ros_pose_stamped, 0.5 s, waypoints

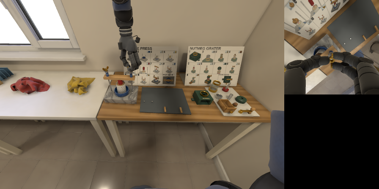R 696 -1 1046, -3 -4 -100, -80 -59 4, 4, tips 0 -16 158, 15 10 160, -15 10 160. Base. Head -6 42. Camera 139 -12 1349, 73 -8 -68, -11 -99 0
pose: {position: {x: 0.6958, y: -0.0013, z: 1.0465}, orientation: {x: 0.893, y: -0.450, z: -0.004, w: 0.022}}
gripper: {position: 0.0042}
thumb: {thumb_x: 0.0000, thumb_y: -0.0163, thumb_z: 0.1583}
index: {index_x: 0.0152, index_y: 0.0105, index_z: 0.1599}
middle: {middle_x: -0.0152, middle_y: 0.0103, middle_z: 0.1599}
base: {forward: 0.0000, left: 0.0000, turn_left: 0.000}
head: {pan: -0.106, tilt: 0.738}

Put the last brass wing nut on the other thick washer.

pose: {position: {x: 0.6952, y: -0.0012, z: 1.0412}, orientation: {x: 0.893, y: -0.450, z: -0.004, w: 0.022}}
gripper: {position: 0.0005}
thumb: {thumb_x: 0.0000, thumb_y: -0.0086, thumb_z: 0.1538}
index: {index_x: 0.0152, index_y: 0.0025, index_z: 0.1549}
middle: {middle_x: -0.0152, middle_y: 0.0027, middle_z: 0.1561}
